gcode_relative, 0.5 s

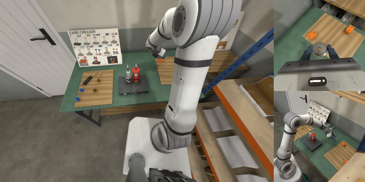R 641 22 168, 50 -40 -77, -62 -78 1, 55. Base. Camera -8 156 646, 53 5 -85, 9 -100 0

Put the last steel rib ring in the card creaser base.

G91 G1 X-65.9 Y85.0 Z49.7 A0.0 B0.0 C0.0 S44.6
